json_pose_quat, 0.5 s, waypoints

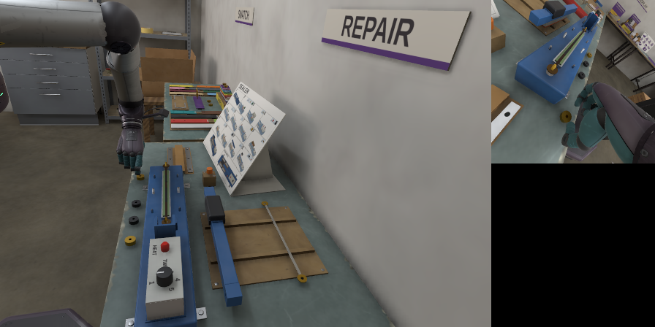R 399 260 29, 0 0 -100, 0 -100 0, 20, tips 17 23 106, 17 71 107, 6 44 74, -10 42 64, -21 39 58. Base. Camera 497 -621 511, 25 86 -45, 97 -24 8
{"arm": {"position": [0.399, 0.260, 0.029], "rotation": [0.002, 1.000, 0.001, 0.002], "gripper": 0.020, "thumb": [0.017, 0.023, 0.106], "index": [0.017, 0.071, 0.107], "middle": [0.006, 0.044, 0.074], "ring": [-0.010, 0.042, 0.064], "little": [-0.021, 0.039, 0.058]}, "base": [0.000, 0.000, 0.000]}

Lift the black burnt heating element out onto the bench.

{"arm": {"position": [0.398, 0.259, 0.071], "rotation": [0.002, 1.000, 0.001, 0.001], "ring": [-0.010, 0.041, 0.065], "little": [-0.021, 0.039, 0.060]}}
